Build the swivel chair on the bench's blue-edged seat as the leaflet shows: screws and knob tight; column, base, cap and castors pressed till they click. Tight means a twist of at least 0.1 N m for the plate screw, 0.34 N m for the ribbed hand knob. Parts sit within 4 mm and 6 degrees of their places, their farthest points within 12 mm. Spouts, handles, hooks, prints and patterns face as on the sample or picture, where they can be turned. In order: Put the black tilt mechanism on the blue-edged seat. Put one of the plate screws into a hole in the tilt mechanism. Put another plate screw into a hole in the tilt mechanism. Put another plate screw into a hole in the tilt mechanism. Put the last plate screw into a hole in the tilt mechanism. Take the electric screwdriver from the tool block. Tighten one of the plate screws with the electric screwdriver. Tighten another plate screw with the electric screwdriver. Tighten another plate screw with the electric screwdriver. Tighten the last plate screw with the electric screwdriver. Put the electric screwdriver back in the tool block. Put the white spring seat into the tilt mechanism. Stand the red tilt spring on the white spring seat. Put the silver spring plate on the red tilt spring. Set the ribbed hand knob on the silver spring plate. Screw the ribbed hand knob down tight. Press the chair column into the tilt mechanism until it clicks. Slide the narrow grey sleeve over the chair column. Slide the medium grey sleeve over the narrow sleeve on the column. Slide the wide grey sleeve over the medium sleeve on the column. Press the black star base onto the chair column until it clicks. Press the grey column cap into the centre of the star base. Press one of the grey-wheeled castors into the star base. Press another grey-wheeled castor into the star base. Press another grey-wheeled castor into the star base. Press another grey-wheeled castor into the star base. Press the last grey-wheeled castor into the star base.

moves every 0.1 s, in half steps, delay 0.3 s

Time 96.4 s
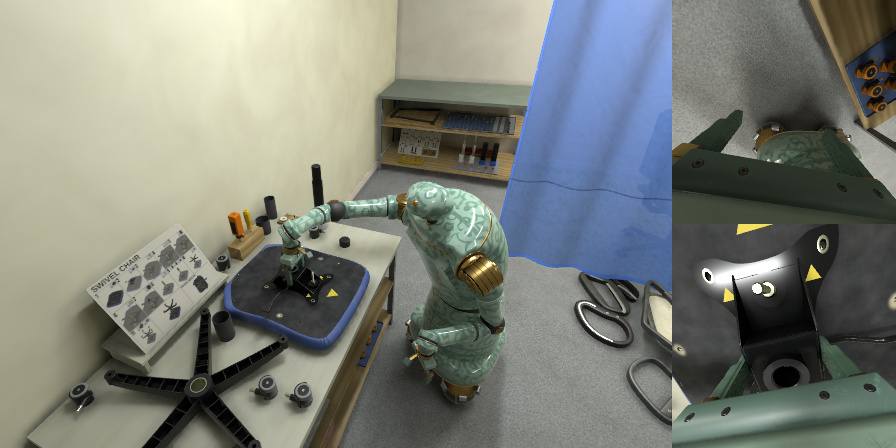C535 R450754521500600499461499408086e490714581 L571835469496599515469485594110e640788488

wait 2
R503494501
R503498501
R502500499
R502500499
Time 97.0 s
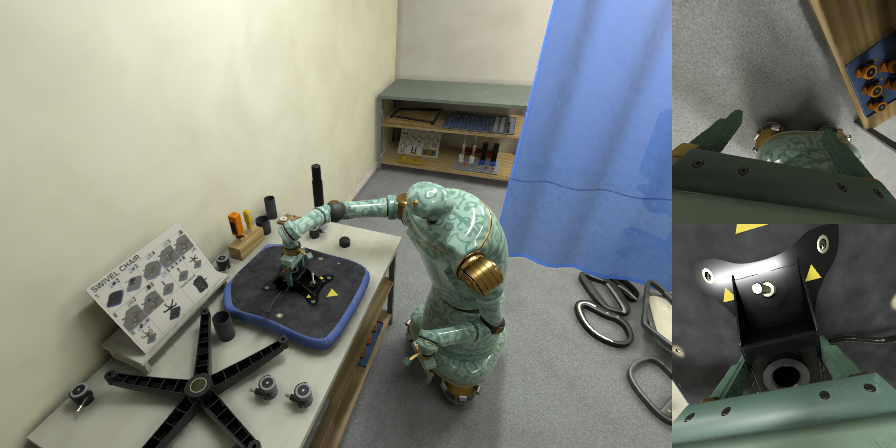C535 R450754521500600499461499408086e490714581 L571835469496599515469485594110e640788488

R502502499
R500492500498500501500
R501492502
hold
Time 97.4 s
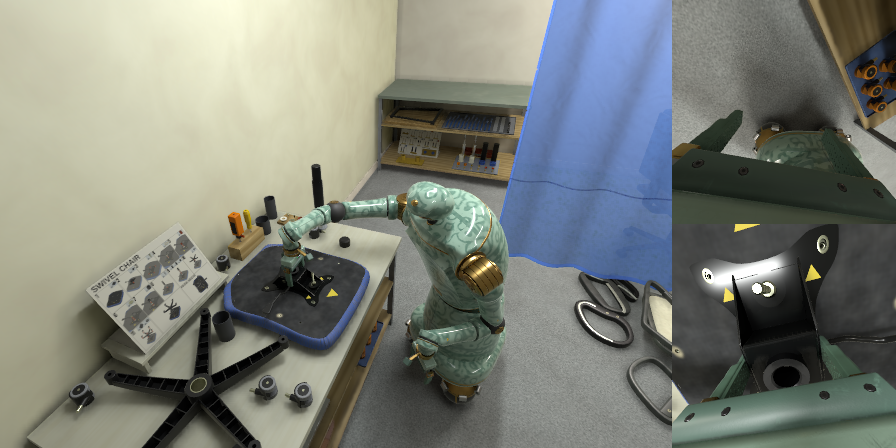C535 R450755521500600500461500408086e490714580 L571835469496599515469485594110e640788488

hold
hold
hold
R501490497497500499500
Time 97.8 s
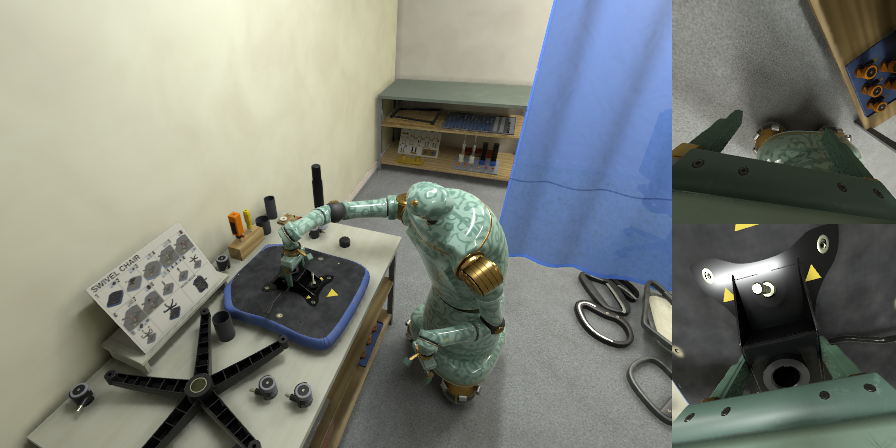C535 R450755521500600500461500408086e490714581 L571835469496599515469485594110e640788488

hold
R501492497
R502496499
hold
hold
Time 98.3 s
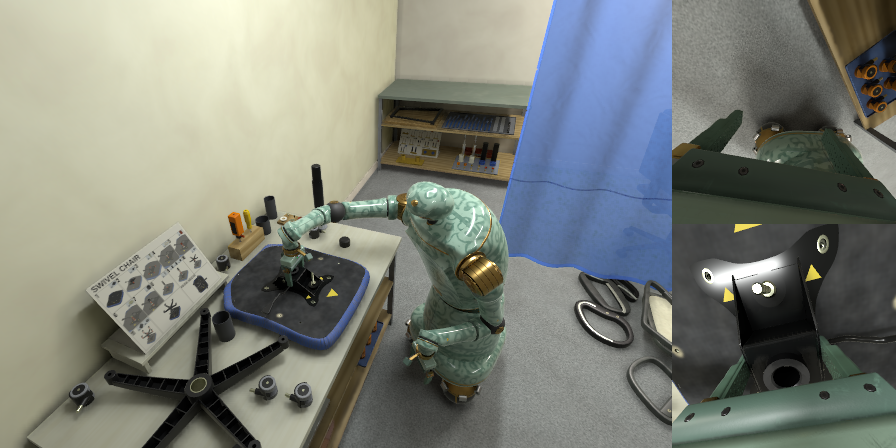C535 R450755521501600499461499408086e490714580 L571835469496599515469485594110e640788488

hold
R503496501
R503502501497500499520
hold
hold
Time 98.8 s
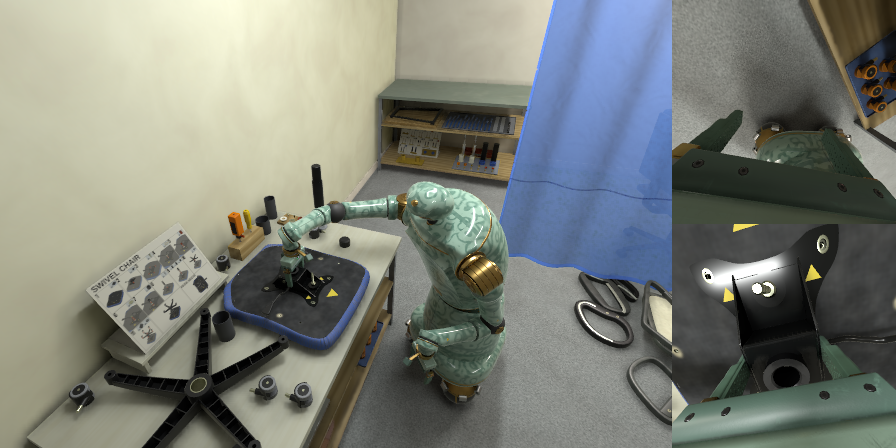C535 R450755521500600500461500408086e490714580 L571835469496599515469485594110e640788488

R500500500
R500494500
R503470501
R501440502
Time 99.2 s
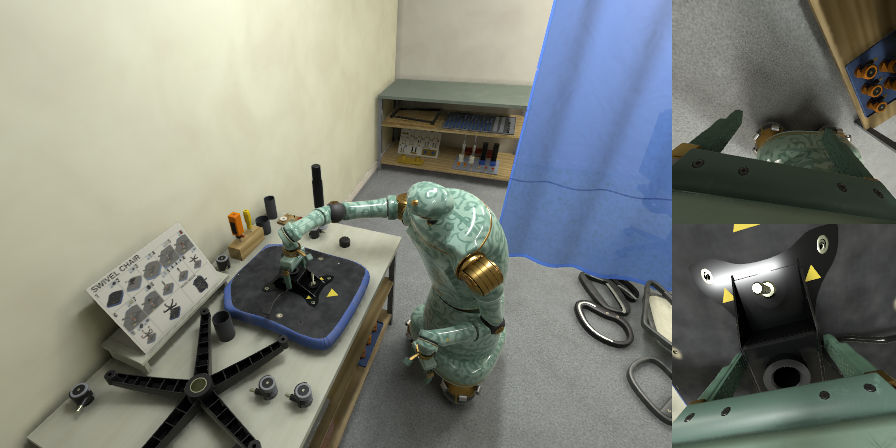C535 R450756521500600499461499408106e490715580 L571835469496599515469485594110e640788488

R500406504498494504500
R500386512495486507500
R497382530488470519500
R492390546479454528460
